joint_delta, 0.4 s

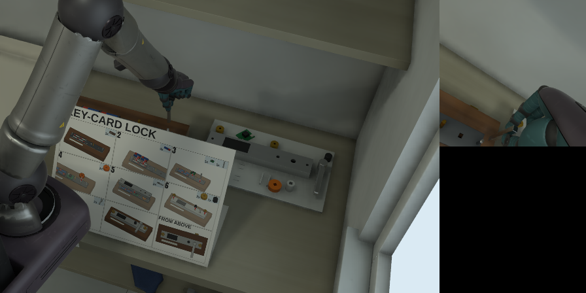R joints 32 30 25 116 -37 -1 17, 540 -46 977, 3 0 -100, 99 10 3, 0, tips 15 37 124, 16 55 126, 6 45 63, -10 43 56, -22 42 50. Torso joints 738. Base. Camera -358 -563 1938, 63 26 -73, 46 -88 9

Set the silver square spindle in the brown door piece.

R345547369517503399505500t503511496i502489496m500500500r500500500l500500500
